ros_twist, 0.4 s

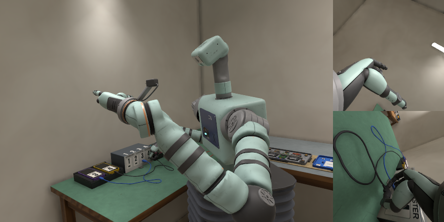R 274 -481 34, 23 -25 -94, 78 62 3, 6, tips 14 25 90, 16 50 93, 5 38 52. L 453 215 496, -7 -100 5, -98 6 -21, 61, tips 13 11 103, 13 -89 104, 5 -37 63. Base. Camera 431 951 566, -17 -97 -17, -98 18 -5

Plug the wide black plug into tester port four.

right_twist: {linear: {x: 0.013, y: -0.039, z: -0.009}, angular: {x: 0.00, y: -0.01, z: 0.01}}
right_gripper: {position: 0.000}
right_thumb: {thumb_x: 0.000, thumb_y: 0.000, thumb_z: 0.000}
right_index: {index_x: 0.000, index_y: 0.000, index_z: 0.000}
right_middle: {middle_x: 0.000, middle_y: 0.000, middle_z: 0.000}
left_twist: {linear: {x: 0.000, y: -0.001, z: 0.000}, angular: {x: 0.00, y: 0.00, z: 0.00}}
left_gripper: {position: 0.061}
left_thumb: {thumb_x: 0.000, thumb_y: 0.000, thumb_z: 0.000}
left_index: {index_x: 0.000, index_y: 0.000, index_z: 0.000}
left_middle: {middle_x: 0.000, middle_y: 0.000, middle_z: 0.000}
cmd_vel: {linear: {x: 0.000, y: 0.000}, angular: {z: 0.000}}
